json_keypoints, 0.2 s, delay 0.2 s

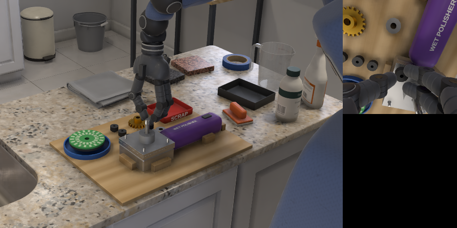R 709 -28 1027, -10 11 -99, -97 -23 7, 9, tips 0 -16 176, 15 15 178, -15 15 178. Base. Camera -369 880 1784, 65 -60 -47, -66 -75 4
{"arm": {"points": [720.9, -40.9, 1145.9, 723.2, -24.1, 1026.2, 694.9, -30.9, 1028.3], "thumb": [0.0, -16.4, 176.3], "index": [15.2, 15.4, 178.3], "middle": [-15.2, 15.2, 178.1]}, "base": [0.0, 0.0, 0.000]}

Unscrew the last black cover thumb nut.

{"arm": {"points": [720.4, -42.5, 1145.2, 721.1, -37.6, 1024.4, 696.7, -21.3, 1028.6], "thumb": [0.0, -16.2, 176.4], "index": [15.2, 15.7, 178.5], "middle": [-15.2, 15.2, 177.8]}}
